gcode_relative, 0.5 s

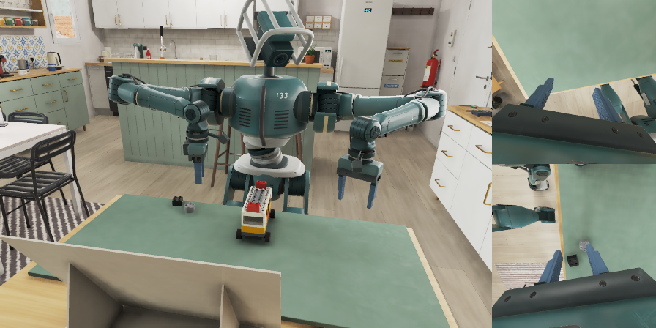R 339 -166 123, 0 0 -100, 98 21 0, 45. L 359 310 108, -1 1 -100, -44 -90 0, 75. Base. Camera 1256 174 546, -91 -19 -36, -21 98 1

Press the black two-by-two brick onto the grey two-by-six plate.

T1 G91 G1 X-3.0 Y-74.2 Z-43.4 A0.2 B0.2 C3.5 S45.4
